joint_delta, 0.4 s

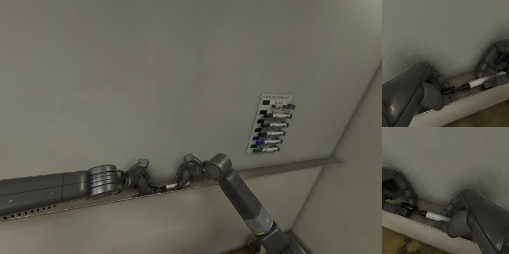R joints 63 28 -27 99 49 -79 47, 636 -120 816, 2 52 -85, 100 -1 2, 4, tips 15 33 124, 16 59 126, 7 44 67, -10 41 59, -21 41 53. L joints 121 26 -114 94 64 -34 99, 637 -19 815, 2 -53 -85, -100 1 -3, 5, tips 16 -32 125, 16 -61 126, 6 -44 67, -10 -41 60, -22 -41 54. Torso joints 124. Base. Head -17 6. Camera 226 -28 1232, 89 -29 -35, -28 -96 8

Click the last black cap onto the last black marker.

R502490492510477492528496t500506498i501496499m500500500r500500500l501499500 L496489506497493493511495t501495499i500506498m500500500l501500499 B500500500
